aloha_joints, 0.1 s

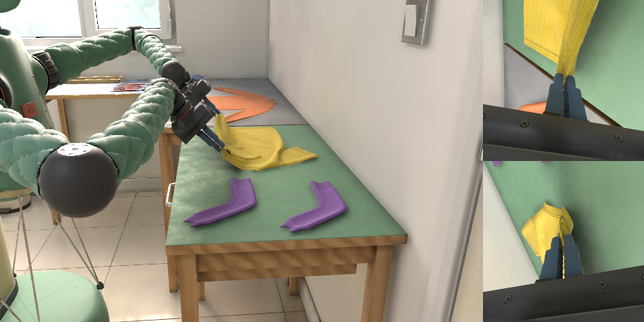R joints 84 49 -83 134 43 -89 173, 691 -130 849, 71 1 -71, -71 -1 -71, 5. L joints 112 63 -115 136 47 -69 -5, 689 259 848, 71 1 -71, -71 -1 -71, 3. Torso joints 453. Base. Camera 670 -1247 1220, 7 93 -35, 100 -8 0
[1.952, 1.093, -2.008, 2.366, 0.814, -1.202, -0.096, 0.03, 1.460, 0.850, -1.451, 2.334, 0.756, -1.549, 3.013, 0.04, 0.453, 0.000, 0.000, 0.000]

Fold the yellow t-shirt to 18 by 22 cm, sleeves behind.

[1.922, 1.111, -2.026, 2.413, 0.734, -1.214, -0.049, 0.01, 1.363, 0.857, -1.405, 2.382, 0.668, -1.585, 3.018, 0.02, 0.454, 0.000, 0.000, 0.000]
